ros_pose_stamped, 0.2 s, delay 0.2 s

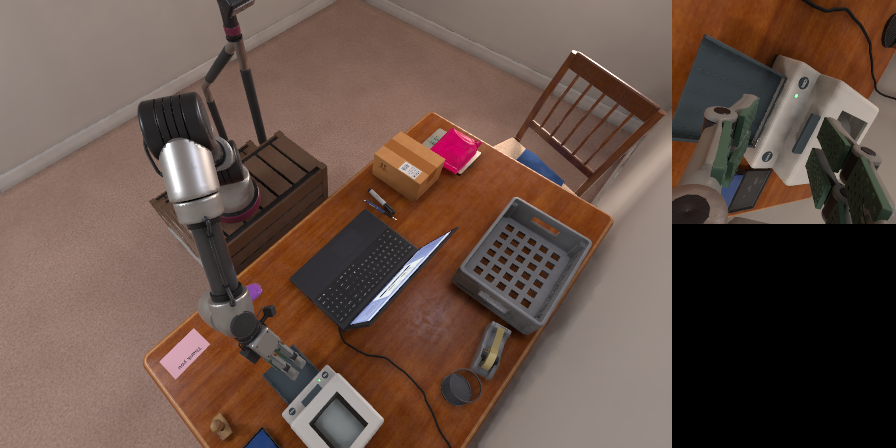R 791 -312 160, 58 13 -80, 79 16 60, 54. Camera 998 -352 1118, -36 37 -86, 72 69 0
pose: {position: {x: 0.7909, y: -0.3119, z: 0.1599}, orientation: {x: 0.601, y: 0.736, z: 0.245, w: 0.195}}
gripper: {position: 0.0542}

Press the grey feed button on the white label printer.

pose: {position: {x: 0.7945, y: -0.3173, z: 0.1580}, orientation: {x: 0.601, y: 0.734, z: 0.246, w: 0.199}}
